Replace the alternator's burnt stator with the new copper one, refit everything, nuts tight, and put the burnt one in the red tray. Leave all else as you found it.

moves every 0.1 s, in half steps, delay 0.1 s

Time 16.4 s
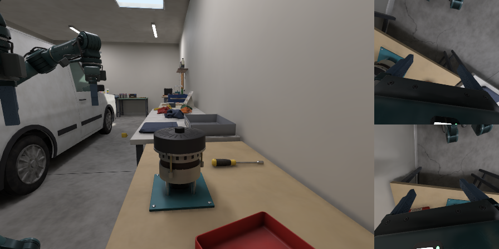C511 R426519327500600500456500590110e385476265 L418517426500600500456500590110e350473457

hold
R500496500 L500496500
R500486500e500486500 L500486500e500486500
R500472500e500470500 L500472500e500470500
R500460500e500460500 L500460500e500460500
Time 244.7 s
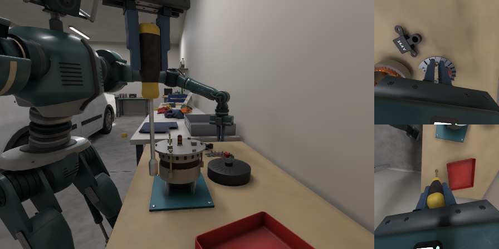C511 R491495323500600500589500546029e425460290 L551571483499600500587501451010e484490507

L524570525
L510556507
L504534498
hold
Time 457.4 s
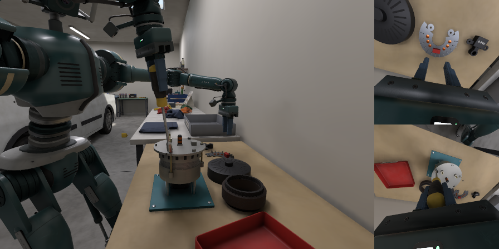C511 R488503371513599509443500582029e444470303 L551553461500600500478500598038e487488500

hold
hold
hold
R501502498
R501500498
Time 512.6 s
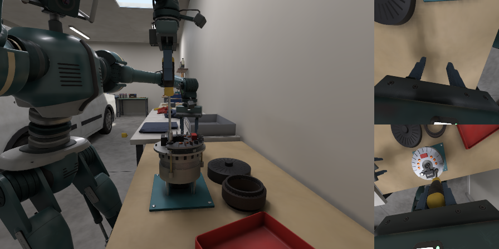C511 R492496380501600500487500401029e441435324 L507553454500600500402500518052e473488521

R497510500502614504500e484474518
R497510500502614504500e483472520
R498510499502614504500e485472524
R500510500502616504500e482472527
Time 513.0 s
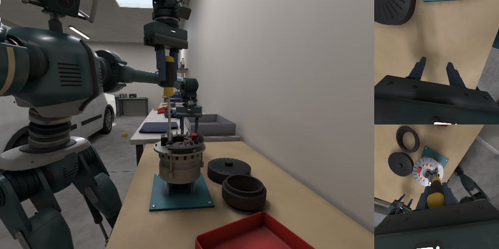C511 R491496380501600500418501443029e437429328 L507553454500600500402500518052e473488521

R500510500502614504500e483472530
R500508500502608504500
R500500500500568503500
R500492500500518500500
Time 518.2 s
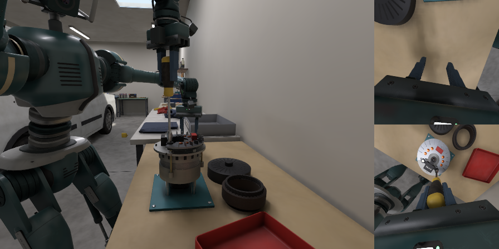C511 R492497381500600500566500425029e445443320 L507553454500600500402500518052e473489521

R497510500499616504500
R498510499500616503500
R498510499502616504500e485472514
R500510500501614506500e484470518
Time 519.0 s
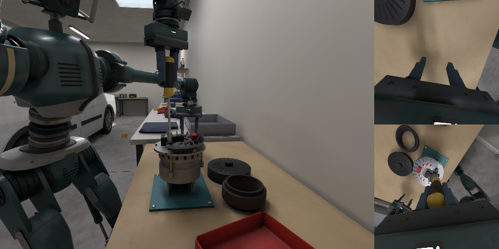C511 R491497380501600501413501451029e438431326 L507553454500600500402500518052e473489521

R500510500499616504500
R501508498499610504500e483468532
R500500497500572503500e485476524
R498492499499520502500
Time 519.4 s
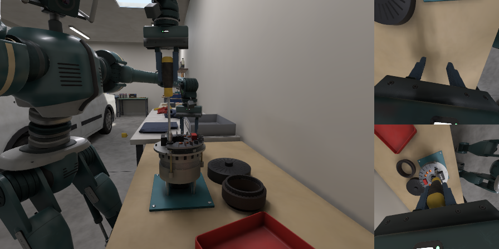C511 R491497380501600501402501519029e434425331 L507553454500600500402500517052e473488521

R498490499499460502500
R500492500500412500500
R501498498501390498500
R500500500500388497500
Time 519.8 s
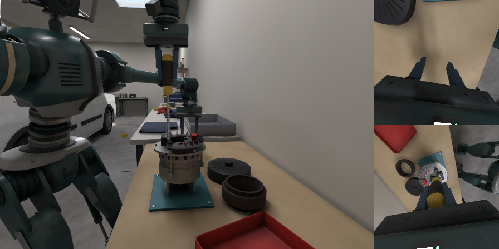C511 R491495380500600501406500467029e437429327 L507553454500600500402500518052e473488521

R502500501500390497500
R500500503501388498500e516526482
R500500500501388498500
R500500500501388498500
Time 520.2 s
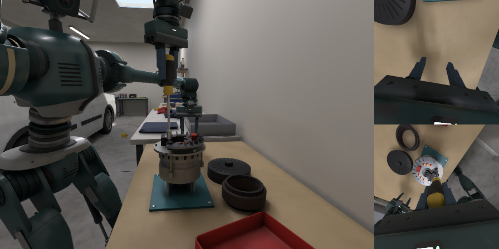C511 R491495381500600501452500413029e441436323 L507553454500600500402500518052e473488521

R500502500500388497500
R500500500500388497500
R500500500501386498500e513524492
R500500500500388500500
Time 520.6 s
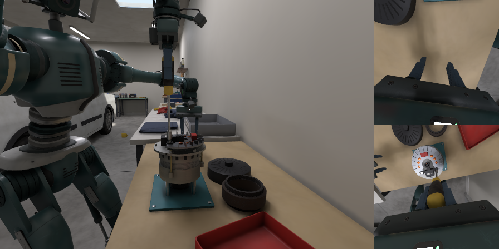C511 R491495381500600500532500405029e444442321 L507553454500600500402500518052e473488521

R500500500500386497500
R502500501501386498500
R500500500501388498500e512522497
R502502501501388498500
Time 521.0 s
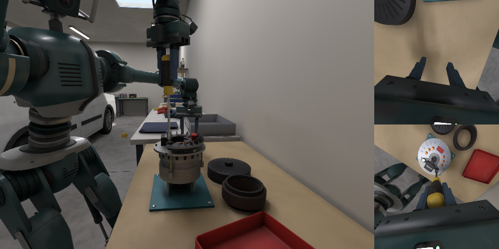C511 R491495381499600500592501460029e447447319 L507553454500600500402500518052e473489521

R499500502500386497500
R500500500498388499500
R500500500498388499500e510518500
R502500501500388500500
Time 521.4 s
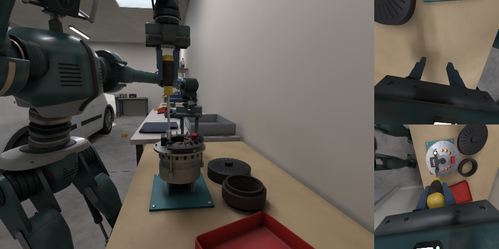C511 R492496381500600499591500542029e450452319 L507553454500600500402500518052e473489521

R502500501501388498500
R500500503501386498500e507518498
R500500500500388500500
R499500502500388500500
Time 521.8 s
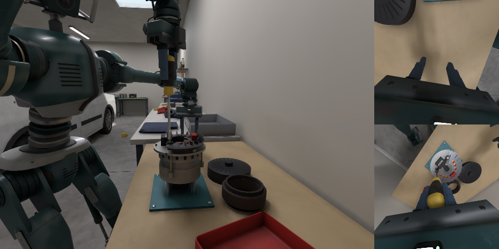C511 R492496381501600500530500596029e452457318 L507553454500600500402500518052e473489521

R500500500501388498500
R502502501501394498500e506514499
R500508500498434499500
R499514502498474499500
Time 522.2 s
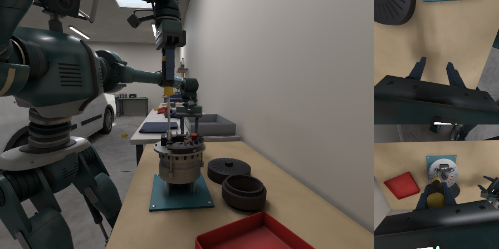C511 R492496381501600500452500588029e453460318 L507553454500600500402500518052e473488521

hold
hold
hold
R501510498500548503500
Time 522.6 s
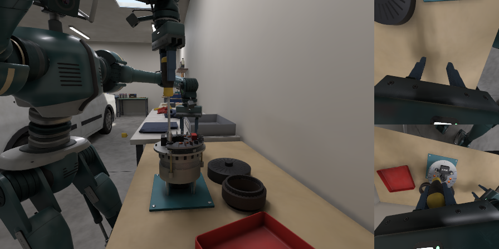C511 R492496381502600500450501587029e453460318 L507553454500600500402500518052e473489521

R501510498500594503500
R501510498500612503500
R501510498499616502500
R498510499499614502500e491482498
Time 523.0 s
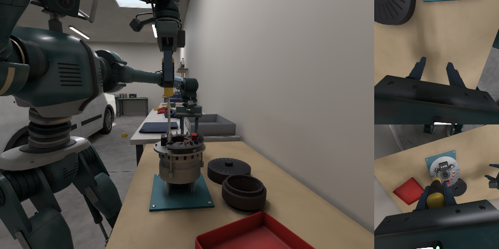C511 R492496381501600500512500599029e452458318 L507553454500600500402500518052e473489521

R498510499499614502500e490478500
R500512497500616503500e492480501
R500512497500614503500
R500512497499616504500
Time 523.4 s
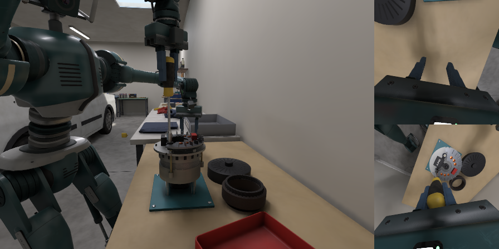C511 R492496381501600500581499558029e450453318 L506553454500600500402500518052e473489521

R498512499499616504500
R498512499499614504500
R498512499499616504500e489476504
R498512499499616504500
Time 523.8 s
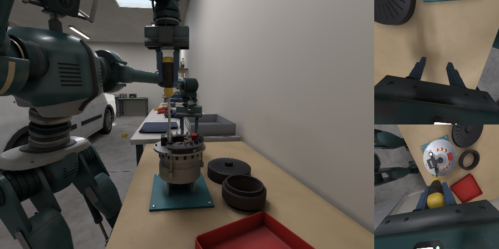C511 R492497381501600500595499468029e448448319 L507553454500600500402500518052e473488521

R498512499499616504500
R498512499499614504500
R498512499499616504500
R497512498501614506500e486474509
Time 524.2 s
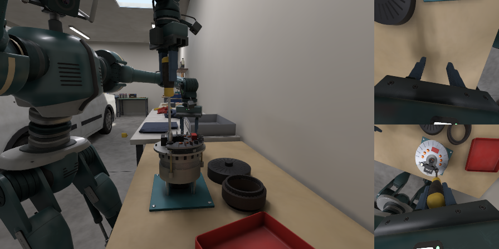C511 R492497381501600500540500408029e445443320 L507553454500600500402500518052e473488521

R496512499501616506500
R497512500501616506500
R497512500501614506500
R497512500501616506500
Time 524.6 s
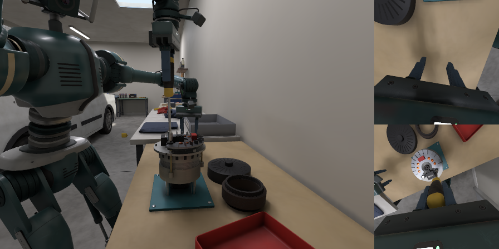C511 R492497380501600501468501405029e442437322 L506553454500600500402500518052e473489521

R497512500502616504500
R497512500502616504500e484470521
R500512500502614504500e484468525
R500512500501616506500
